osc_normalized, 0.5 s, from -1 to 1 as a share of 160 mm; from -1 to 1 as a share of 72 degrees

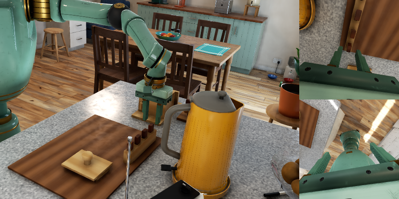R 345 -44 448, 0 0 -100, 0 -100 0, 110. L 453 603 102, 0 1 -100, -66 -75 0, 36. Base. Camera 1275 375 568, -88 23 -42, 22 97 8

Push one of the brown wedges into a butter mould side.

[0.000, 0.000, 0.000, 0.000, 0.000, 0.000, -1.00, 0.000, -0.010, -0.186, -0.003, -0.006, 0.007, 0.35, 0.000, 0.000, 0.000]
